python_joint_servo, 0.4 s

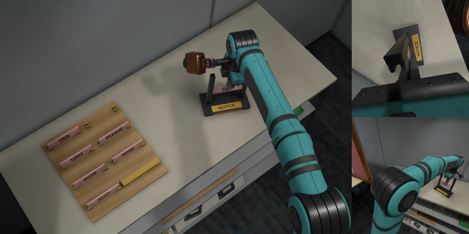R joints 31 15 86 2 79 -88, 701 -381 923, 2 3 -100, -83 56 0, 4. Camera 281 356 2244, 31 -35 -89, -72 -70 2
arm.servo_j([0.549, 0.254, 1.497, 0.041, 1.387, -1.539])
arm.gripper.move(0.004)

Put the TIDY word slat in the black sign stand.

arm.servo_j([0.549, 0.266, 1.568, 0.043, 1.304, -1.542])
arm.gripper.move(0.030)
